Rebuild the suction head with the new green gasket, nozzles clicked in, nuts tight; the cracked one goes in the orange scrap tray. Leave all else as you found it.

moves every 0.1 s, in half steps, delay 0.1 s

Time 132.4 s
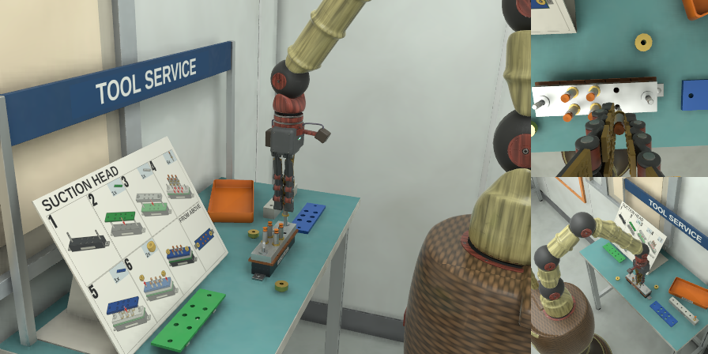C519 R509615541500600500534500594010e566470497

R509484611
R510502626
R513516629
R513518629
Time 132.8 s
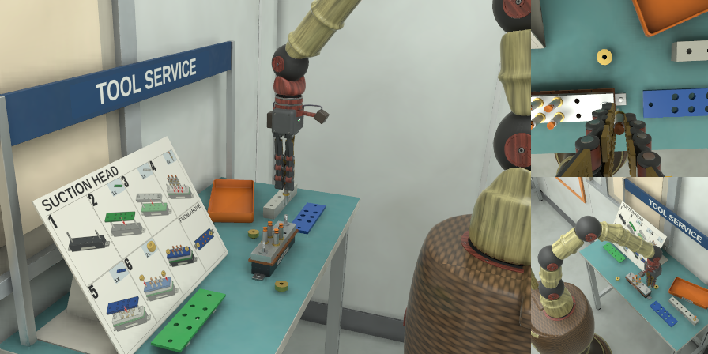C519 R510611562500600499534501594009e566472507

R512518627
R510518628
R510520628
R510520628
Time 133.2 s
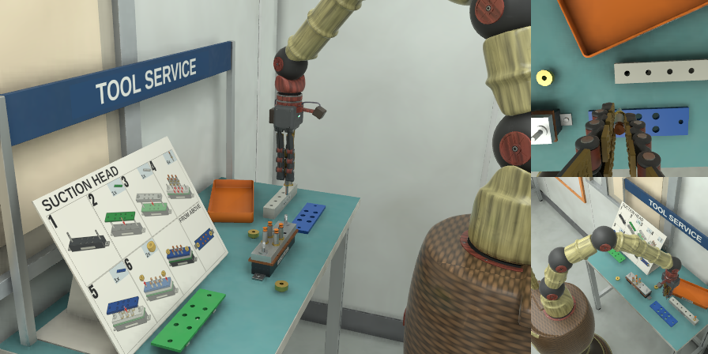C519 R512615589500600499534501594009e563482523

R511520622502500501500
R510518615
R508518594
R505520565
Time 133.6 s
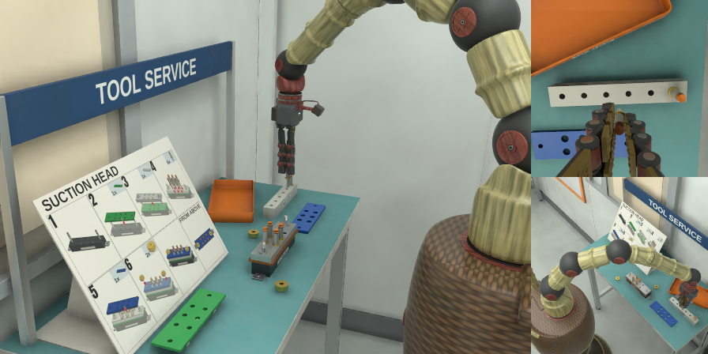C519 R514620615500600498534502594009e562496539

R504516533
R501504511
hold
hold
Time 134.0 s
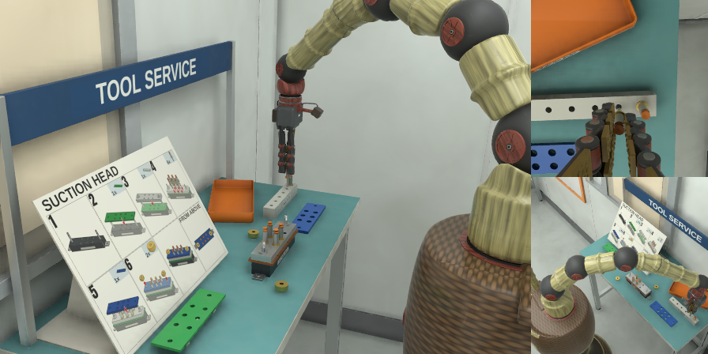C519 R515624625500600499534501594009e561503545

hold
hold
hold
R499496496
